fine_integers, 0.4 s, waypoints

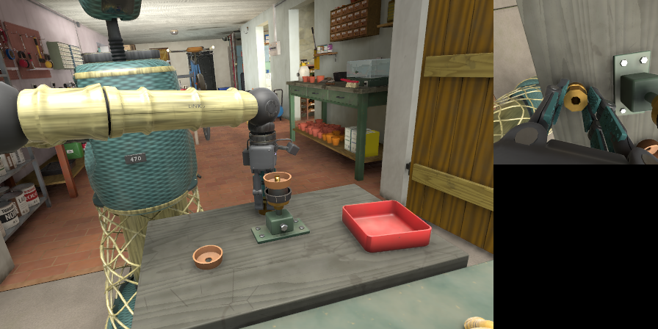R 480 313 37, 0 0 -100, 88 -48 0, 35. Camera 1110 90 362, -91 26 -33, 30 95 -8
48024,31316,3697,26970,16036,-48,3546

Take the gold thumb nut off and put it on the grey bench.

48046,31295,3482,26960,16030,-41,5362
